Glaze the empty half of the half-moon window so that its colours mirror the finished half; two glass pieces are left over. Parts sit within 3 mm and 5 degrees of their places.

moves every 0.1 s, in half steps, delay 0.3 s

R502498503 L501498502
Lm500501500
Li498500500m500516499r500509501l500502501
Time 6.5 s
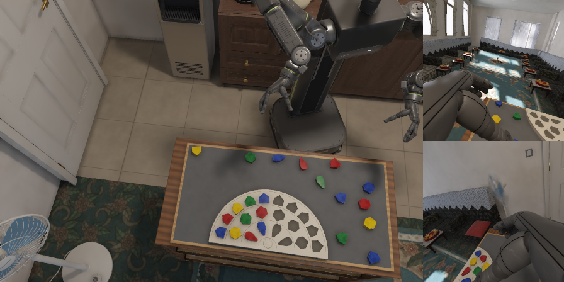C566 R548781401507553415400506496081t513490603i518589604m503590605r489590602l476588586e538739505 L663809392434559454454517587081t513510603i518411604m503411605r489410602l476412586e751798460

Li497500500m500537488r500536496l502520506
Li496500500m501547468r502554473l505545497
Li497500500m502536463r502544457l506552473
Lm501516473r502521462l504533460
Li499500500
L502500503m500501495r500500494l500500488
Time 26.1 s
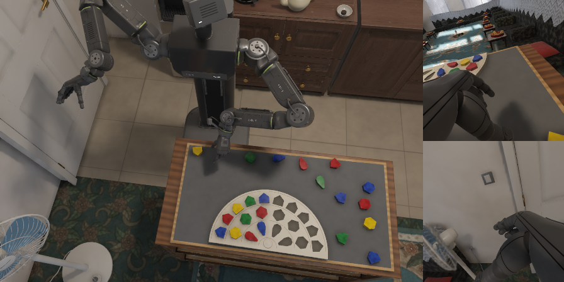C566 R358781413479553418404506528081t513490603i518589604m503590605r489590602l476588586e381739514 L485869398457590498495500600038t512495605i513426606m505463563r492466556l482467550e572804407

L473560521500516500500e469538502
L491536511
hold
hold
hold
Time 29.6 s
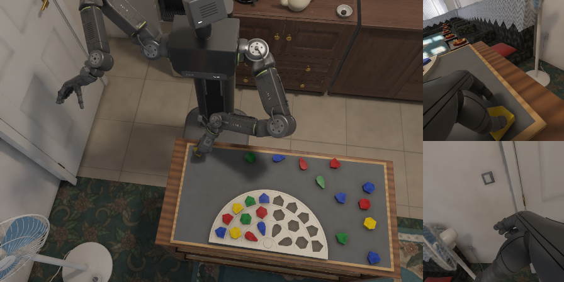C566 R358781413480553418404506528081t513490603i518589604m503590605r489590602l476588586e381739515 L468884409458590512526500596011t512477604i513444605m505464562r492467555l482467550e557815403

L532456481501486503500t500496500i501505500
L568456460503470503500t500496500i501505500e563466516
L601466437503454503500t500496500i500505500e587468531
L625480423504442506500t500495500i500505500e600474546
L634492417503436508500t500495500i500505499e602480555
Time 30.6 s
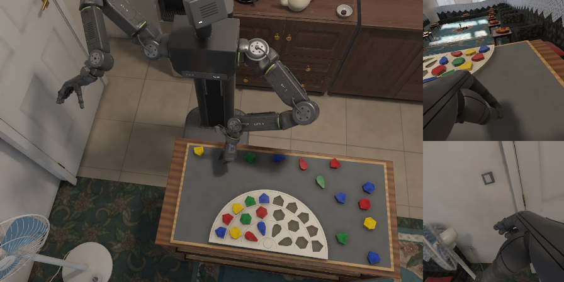C566 R358781413480553418404506528081t513490603i518589604m503590605r489590602l476588586e381739515 L495876391452588495484497599000t513466605i514456606m505463562r492467555l482467550e580807413

L639500412498434506500m500500497l500500498e533488534
L639500412497434507500e524488526
L636500413495434507500r500499499
L636500413495434507500i501505498r500499499
L636500413496434505500r500499499
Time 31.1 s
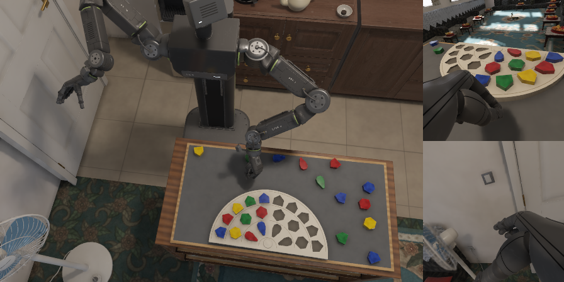C566 R358781413480553418404506528081t513490603i518589604m503590605r489590602l476588586e381739515 L528877369457585470436494577000t512466604i514457605m505463559r492467553l482467547e593804424

L634500412496434505500l500499499e493498491
L634498412494434504500e482500477
L633498410492434503500t501496498i501504498
L630500412493436501500
L620504419493440501500i501504499
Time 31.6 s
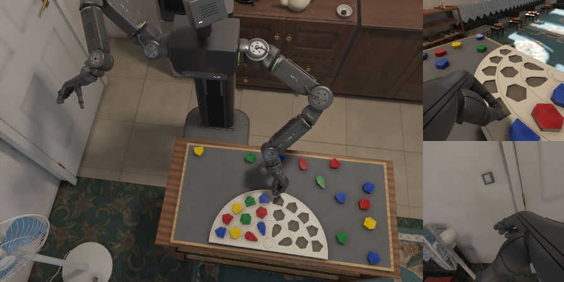C566 R358781413480553418404506528081t513490603i518589604m503590605r489590602l476588586e381739515 L557877349472582450408492538000t512466604i514457605m505463558r492466551l482466546e595803426

L602510431495448502500t500496499
L574522451496462500500
L543526471496476498500e459520469
L519520486
hold
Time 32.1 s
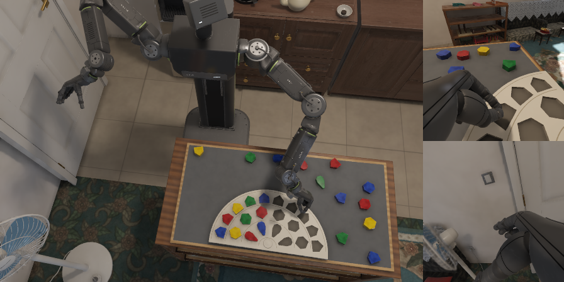C566 R358781413479553418404506528081t513490603i518589604m503590605r489590602l476588586e381739515 L584878331495579439401490496000t513466604i515457605m505463558r492465551l482466546e588806419

hold
L499500502500500500500
hold
L499498502t500497498
L494482504501502498500t500503500i500497501l500501501
L487460510503506497500t500517501i498482502m500500502r500500502l500500501
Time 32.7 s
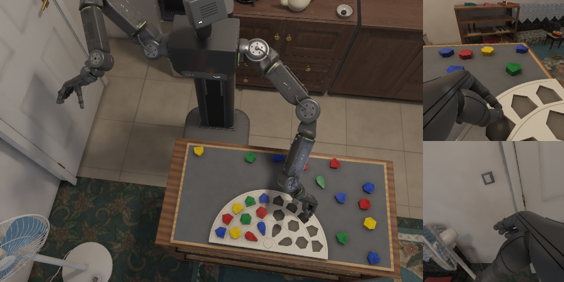C566 R358781413479553418404506528081t513490603i518589604m503590605r489590602l476588586e381739515 L588881328500578438401491488000t513466604i515457605m505463558r492465551l482466546e583808415

L461452529509522489500t500528501i498470501m500500504r500500503l500500502
L428458550517540481500t500527500i498474500m500500504l500500502
L403472567521556472500t500517499i499481498m500500503
L391486575520566469500t500507499i500490497r500500501l500500501e524478519
L388496578518572469500r500500501l500500501e518482514
